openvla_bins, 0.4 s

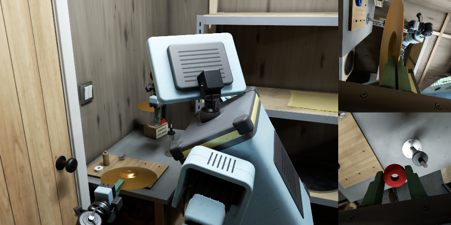R -38 32 1490, 1 94 34, 56 -29 78, 36. L -162 240 1065, 30 -39 87, -5 -92 -39, 1. Base. Camera 726, -2 -94 -33

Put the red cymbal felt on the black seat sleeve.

160 127 159 129 140 132 2 128 128 128 128 128 128 0 128 128 128
